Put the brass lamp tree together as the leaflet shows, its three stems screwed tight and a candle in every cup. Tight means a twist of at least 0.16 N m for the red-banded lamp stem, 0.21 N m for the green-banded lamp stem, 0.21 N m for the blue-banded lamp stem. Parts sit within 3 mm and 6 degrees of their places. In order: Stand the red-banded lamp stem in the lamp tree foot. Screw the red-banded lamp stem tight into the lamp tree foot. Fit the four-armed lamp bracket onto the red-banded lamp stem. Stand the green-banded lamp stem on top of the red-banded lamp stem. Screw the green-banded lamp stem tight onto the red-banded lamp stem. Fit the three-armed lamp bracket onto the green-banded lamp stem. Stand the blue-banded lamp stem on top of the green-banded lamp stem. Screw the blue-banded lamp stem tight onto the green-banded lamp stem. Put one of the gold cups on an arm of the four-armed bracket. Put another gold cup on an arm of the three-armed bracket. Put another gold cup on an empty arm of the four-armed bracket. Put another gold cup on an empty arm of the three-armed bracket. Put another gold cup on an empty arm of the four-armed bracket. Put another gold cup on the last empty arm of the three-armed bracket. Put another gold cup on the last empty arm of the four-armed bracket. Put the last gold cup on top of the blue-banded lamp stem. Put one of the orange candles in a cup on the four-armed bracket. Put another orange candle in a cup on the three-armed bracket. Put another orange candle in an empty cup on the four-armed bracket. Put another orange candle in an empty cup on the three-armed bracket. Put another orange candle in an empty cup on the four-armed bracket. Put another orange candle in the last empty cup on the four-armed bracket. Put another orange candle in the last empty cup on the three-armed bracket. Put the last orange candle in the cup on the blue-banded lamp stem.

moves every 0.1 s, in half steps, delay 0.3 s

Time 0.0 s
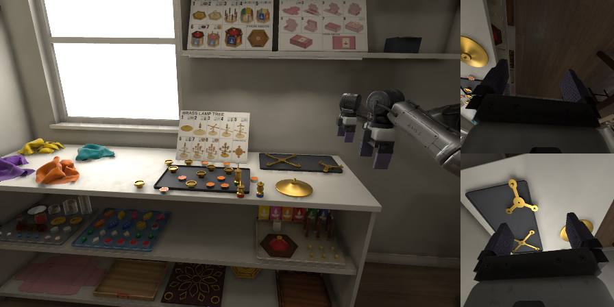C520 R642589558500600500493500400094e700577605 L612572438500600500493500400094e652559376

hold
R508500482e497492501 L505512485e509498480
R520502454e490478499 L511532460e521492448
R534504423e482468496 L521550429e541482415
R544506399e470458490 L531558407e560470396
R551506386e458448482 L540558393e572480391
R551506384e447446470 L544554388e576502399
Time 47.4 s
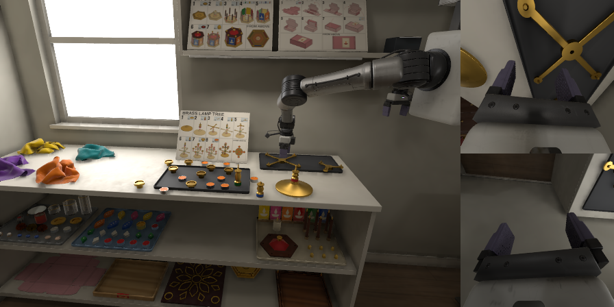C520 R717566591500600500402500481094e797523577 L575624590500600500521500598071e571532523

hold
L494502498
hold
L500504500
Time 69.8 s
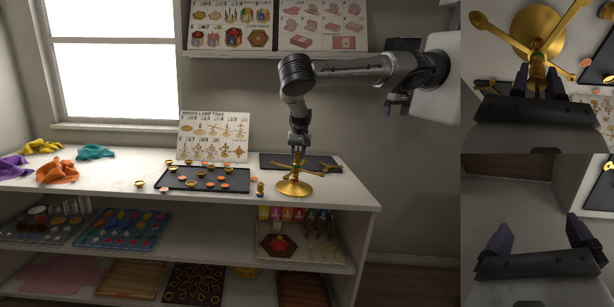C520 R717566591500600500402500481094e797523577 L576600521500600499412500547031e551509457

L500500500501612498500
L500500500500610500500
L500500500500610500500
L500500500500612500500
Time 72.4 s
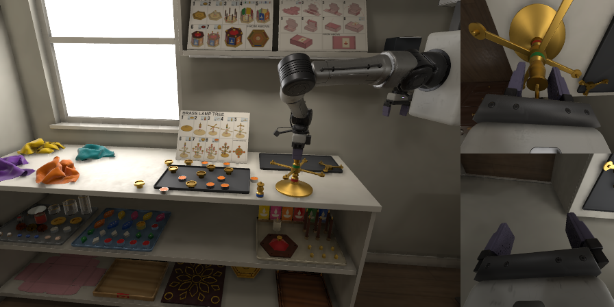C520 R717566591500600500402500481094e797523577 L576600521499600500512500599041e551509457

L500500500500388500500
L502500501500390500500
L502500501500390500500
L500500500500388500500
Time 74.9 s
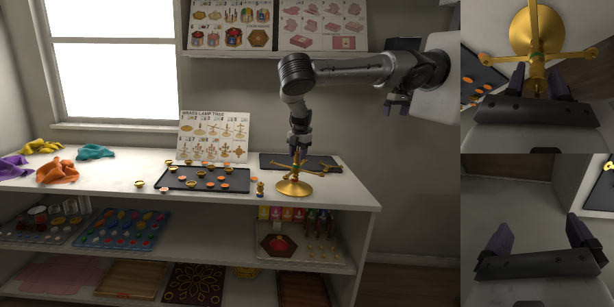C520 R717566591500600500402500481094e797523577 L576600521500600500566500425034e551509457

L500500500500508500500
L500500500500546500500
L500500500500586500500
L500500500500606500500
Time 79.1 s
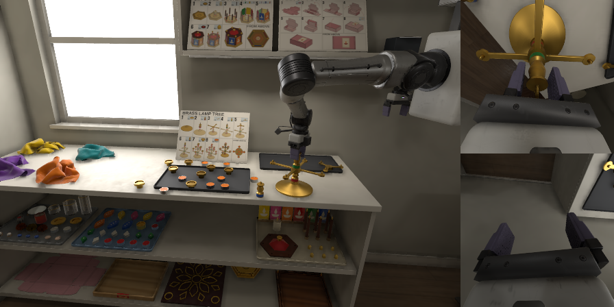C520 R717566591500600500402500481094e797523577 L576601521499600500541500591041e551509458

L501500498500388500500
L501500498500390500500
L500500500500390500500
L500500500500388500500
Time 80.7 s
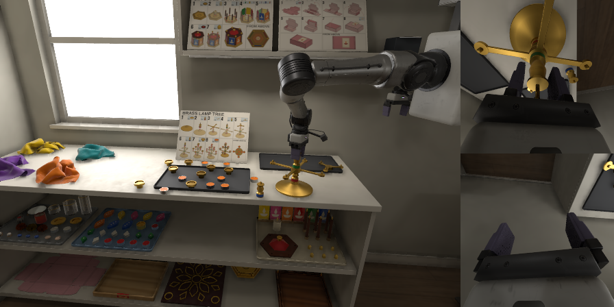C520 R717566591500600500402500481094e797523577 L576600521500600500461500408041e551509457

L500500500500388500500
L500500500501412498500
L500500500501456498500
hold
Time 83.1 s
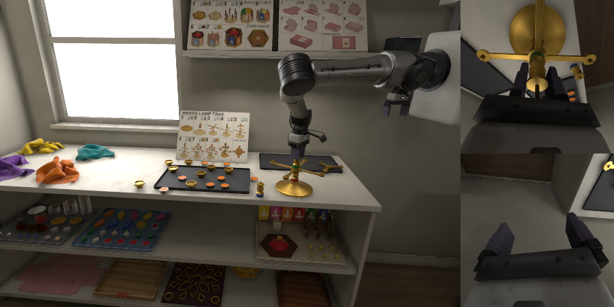C520 R717566591500600500402500481094e797523577 L576601521500600500413500450031e551509458

L500500500500614500500
L500500500500612500500
L500500500500612500500
L500500500500612500500
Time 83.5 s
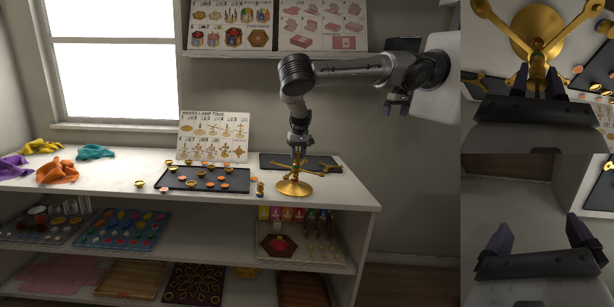C520 R717566591500600500402500481094e797523577 L576601521500600499405500530031e551509458

L500500500500612500500
L500500500500612500500
L500500500500612500500
L500500500500610500500
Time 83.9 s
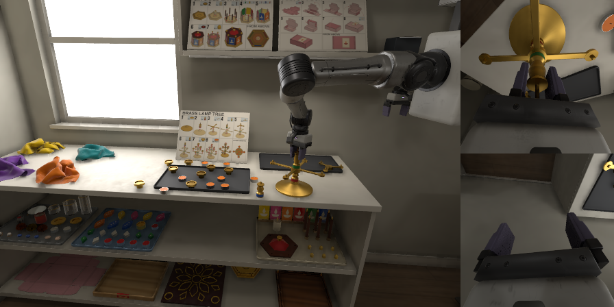C520 R717566591500600500402500481094e797523577 L576601521499600499448500586031e551509458

L500500500500596500500
L500500500500580500500
L500500500500572500500
L500500500500572500500
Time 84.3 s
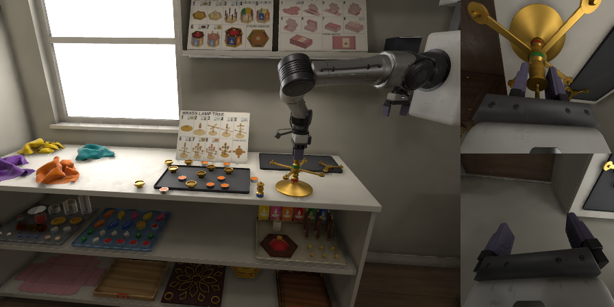C520 R717566591500600500402500481094e797523577 L576601521499600500533500594031e551509458

L500500500500572500500
L500500500500568500500
L500500500500544500500
hold
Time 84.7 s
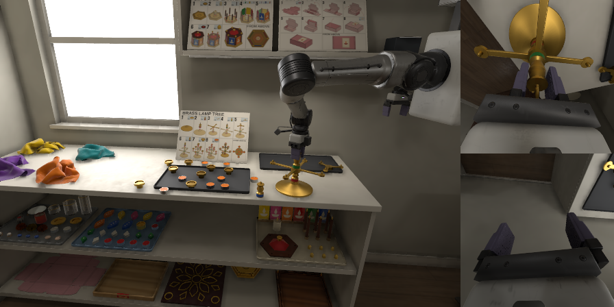C520 R717566591500600500402500481094e797523577 L576601521499600500571500570031e551509458

hold
hold
L500500500500504500535
hold
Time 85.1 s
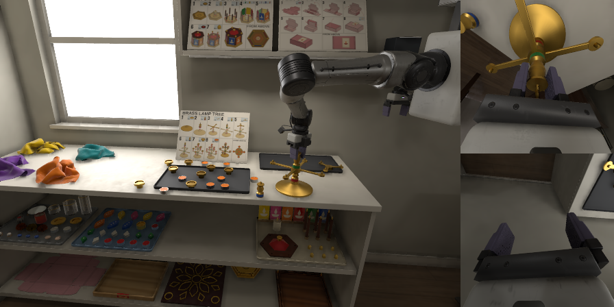C520 R717566591500600500402500481094e797523577 L576601521499600500586501550031e551509458

hold
hold
hold
hold
hold
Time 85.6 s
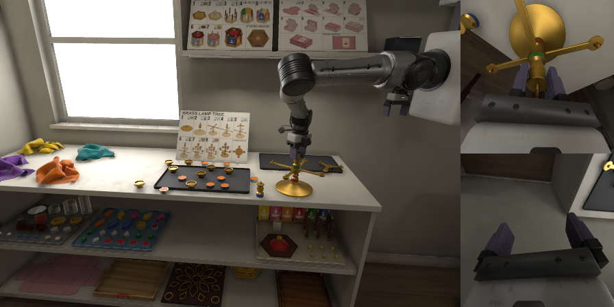C520 R717566591500600500402500481094e797523577 L576601521499600500587501550035e551509458

hold
hold
hold
L500486500500494500500
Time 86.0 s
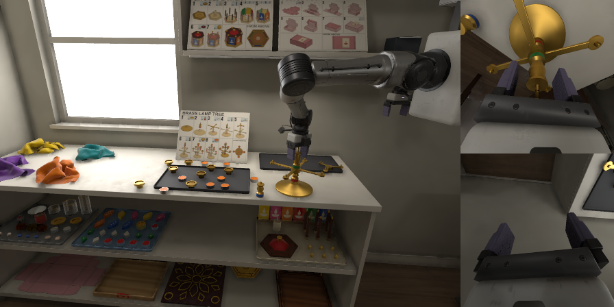C520 R717566591500600500402500481094e797523577 L576601521499600500587501549066e551509458

L500460500500486500500
L499432508500472500500
L499410523500454500500
L504416546500440500500
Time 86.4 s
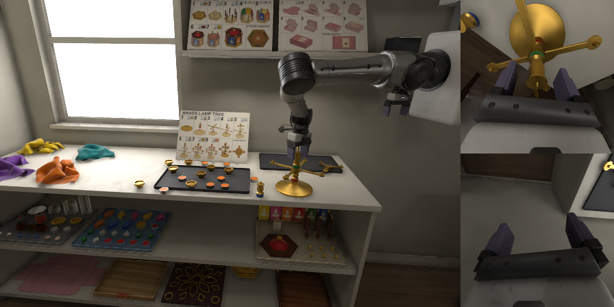C520 R717566591500600500402500481094e797523577 L576595521499600500583501555066e551506457

L512442565500434500500
L525476576501430498500
L539508574501430498500
L547530566498430499500
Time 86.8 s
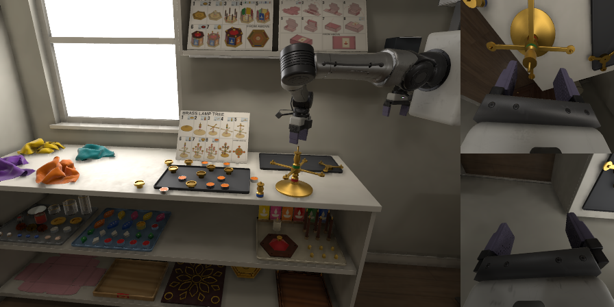C520 R717566591500600500402500481094e797523577 L577581529499600500557500582066e550505458

L553542556500428500500
L555546544500428500500
L556548533500430500500
L557548532500430500500
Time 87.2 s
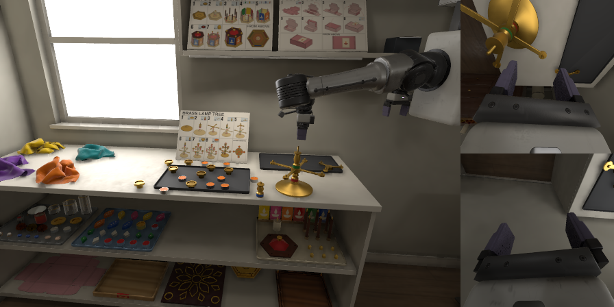C520 R717566591500600500402500481094e797523577 L587586545500600500502500600066e553528470

L556548527500430500500
L557548525500430500500
L558550521500428500500
L560550522500428500500
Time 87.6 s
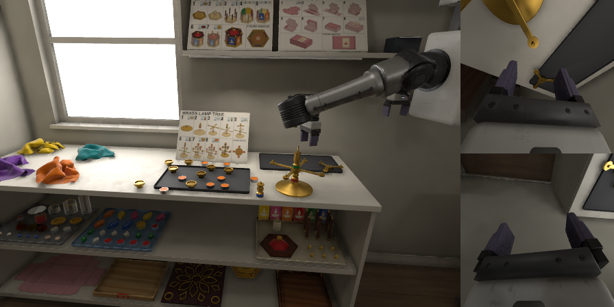C520 R717566591500600500402500481094e797523577 L599596551500600499452500588066e559544479

L558550521500430500500
L558550528500430500500
L558550536500430500500
L556550546502430501500
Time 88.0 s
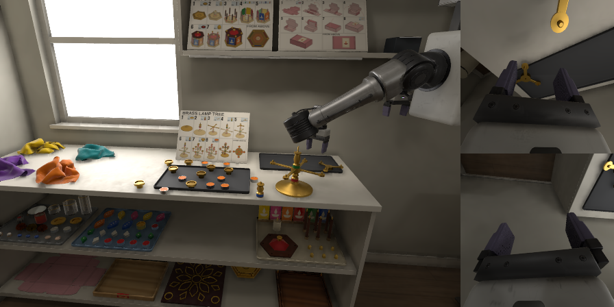C520 R717566591500600500402500481094e797523577 L612607556500600499414501552066e568559485

L554550552502430501500
L556552561500430500500
L556554571500430500500
L552550572500438500500
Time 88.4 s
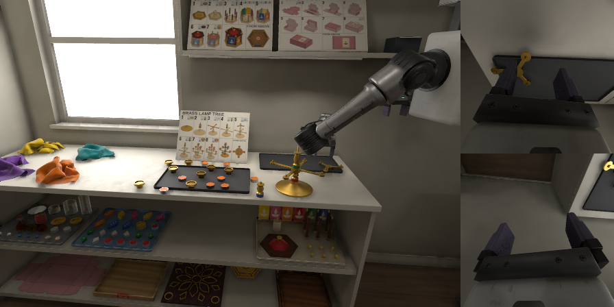C520 R717566591500600500402500481094e797523577 L622617564500600500400500509066e583573493

L543540561502452501500
L527526540502470501500
L511510518
hold
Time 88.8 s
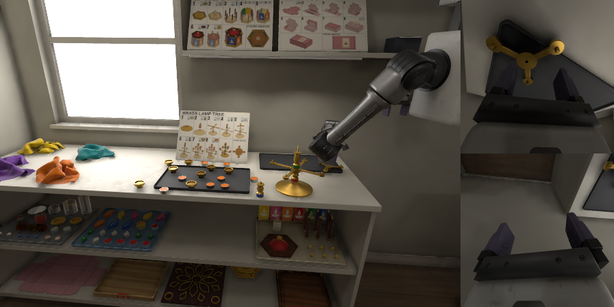C520 R717566591500600500402500481094e797523577 L634627578500600499407500464066e601582503

L497500501
hold
hold
L498512499494500498500
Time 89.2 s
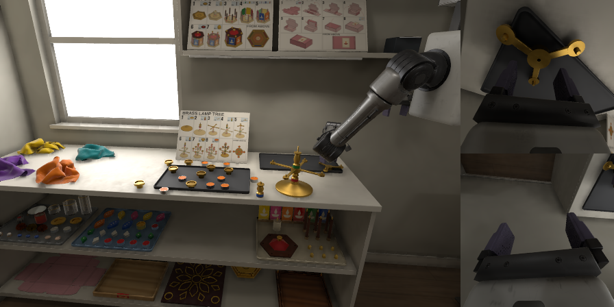C520 R717566591500600500402500481094e797523577 L635629580500600500409500460066e603582505

L499526497491498495500
L501532498493498496500
L501532498
L500526500
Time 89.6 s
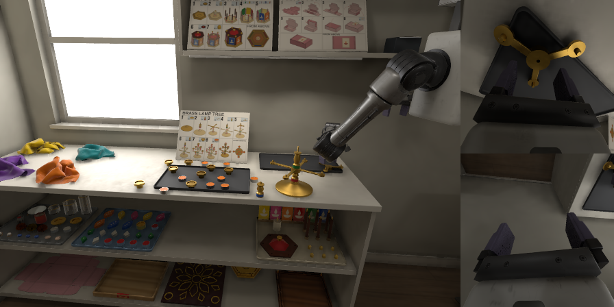C520 R717566591500600500402500481094e797523577 L635632580502600496409500459066e604582506

L500518500
hold
hold
hold
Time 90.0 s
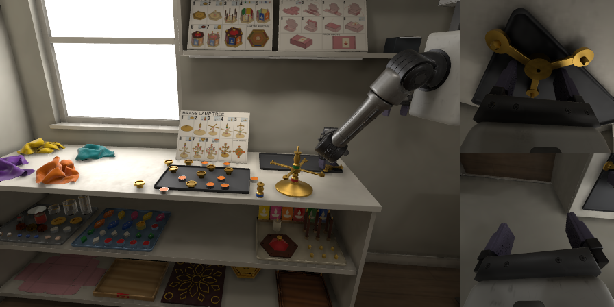C520 R717566591500600500402500481094e797523577 L635637580503600495409500459066e606583506

L500500500500500500463
hold
hold
hold
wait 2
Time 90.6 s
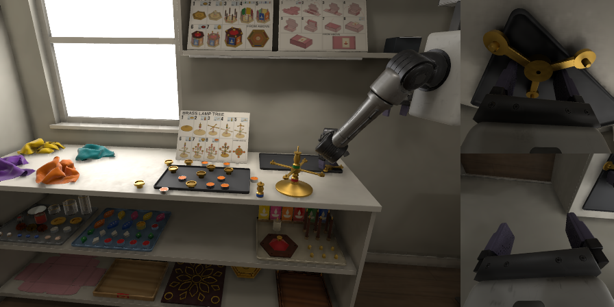C520 R717566591500600500402500481094e797523577 L635637580503600495409500459060e606583506

hold
hold
L499488497500502500500
L496468494500506500500
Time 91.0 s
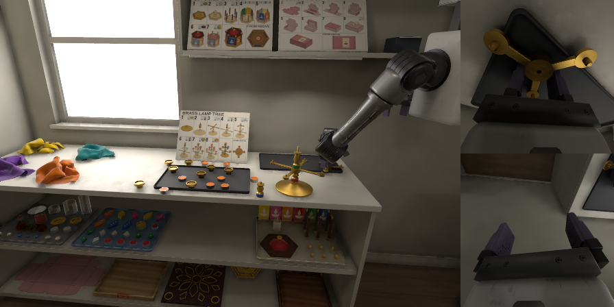C520 R717566591500600500402500481094e797523577 L635637580503600495409500459041e606583506

L485446480500516500500
L470426458500532500500e435476472
L457416439502548501500
L447414430502560501500
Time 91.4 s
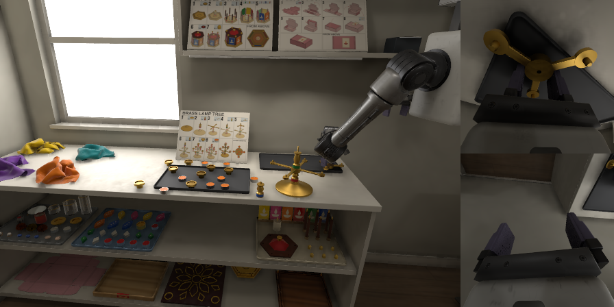C520 R717566591500600500402500481094e797523577 L634631578502600495407500464041e602582504

L446418427500566500500
L444422427500570500500
L444426429500572500500
L445430431500572500500
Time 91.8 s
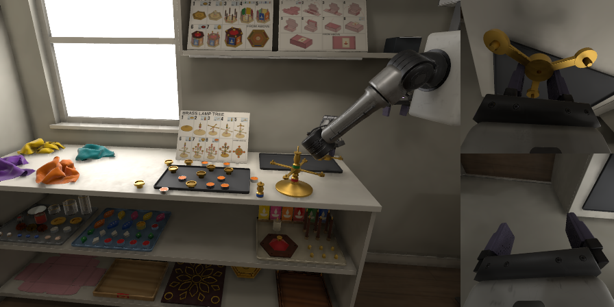C520 R717566591500600500402500481094e798523577 L622612563500600497401500510041e584573495

L446430434500572500500
L448430434500572500500
L446428434501572498500
L448426434501572498500
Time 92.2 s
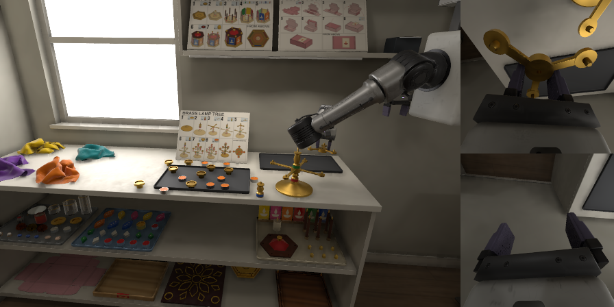C520 R717566591500600500402500481094e798523577 L611597548498600498419500559041e567558483

L444424435501572498500
L438430433500570500500
L427452434500564500500
L417488439499558497500
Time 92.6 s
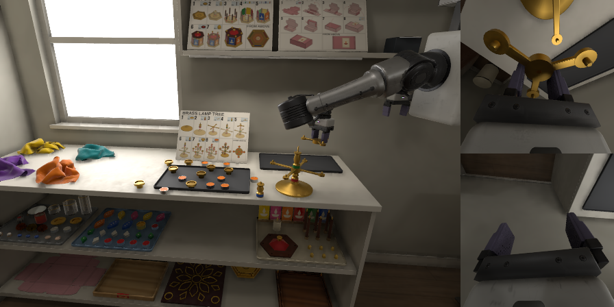C520 R717566591500600500402500481094e797523577 L600582534499600500460500592041e554534470

L417518451499550497500
L432530465500538500500
L456526479502522501500
L480512491502510501500
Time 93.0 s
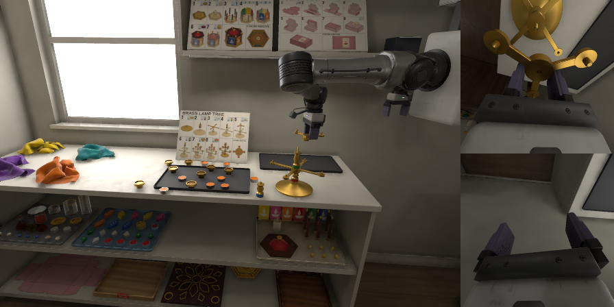C520 R717566591500600500402500481094e798523577 L583581522500600500500500600041e551501457

hold
L498498499499500502500
hold
hold
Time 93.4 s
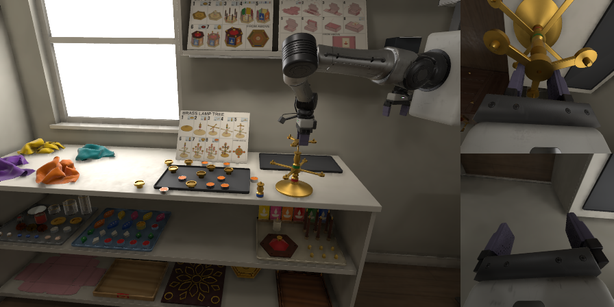C520 R717566591500600500402500481094e798523577 L579584520500600500507500600041e551495456

L502504501
L502510501
L500514500500498500500
L500514500
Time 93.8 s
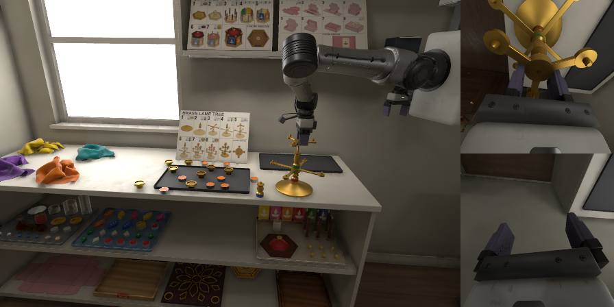C520 R717566591500600500402500481094e797523577 L579584520500600500507500600041e551496456

L500516500
L500518500
L500520500
L500520500
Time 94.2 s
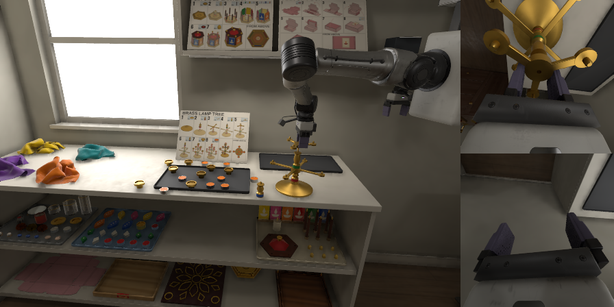C520 R717566591500600500402500481094e797523577 L579588520500600500506500600041e551499456

L500518500
L497516501
hold
L500502500
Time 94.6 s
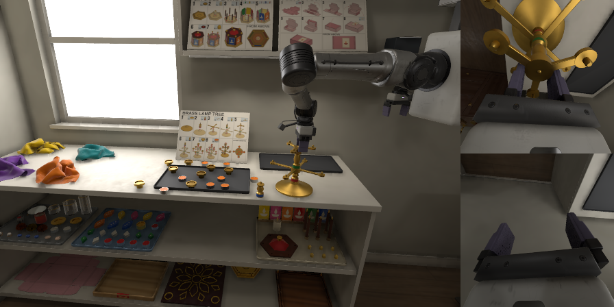C520 R717566591500600500402500481094e797523577 L579592520500600500506500600041e551503457

hold
hold
L500500500500500500525
hold
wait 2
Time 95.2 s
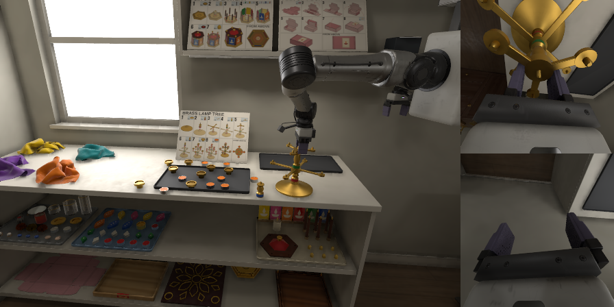C520 R717566591500600500402500481094e797523577 L579593520500600500506500600041e551504457

hold
hold
L500488500
L499468497500496500500
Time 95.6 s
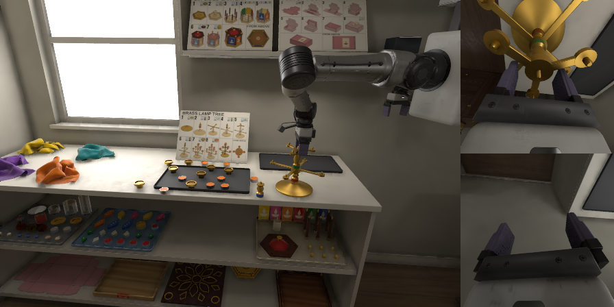C520 R717566591500600500402500481094e797523577 L579593520500600500506500600066e551504457

L485452487500484500500
L463446471500468500500
L442456451500454500500
L428478438498442499500
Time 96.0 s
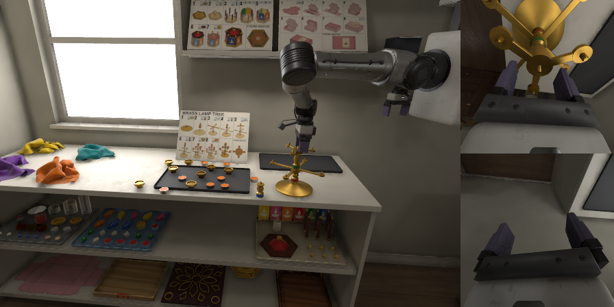C520 R717566591500600500402500481094e797523577 L577586519500600500498500600066e551497456

L420502436498434499500
L422524442500430500500
L427542455500430500500
L432556469500432500500
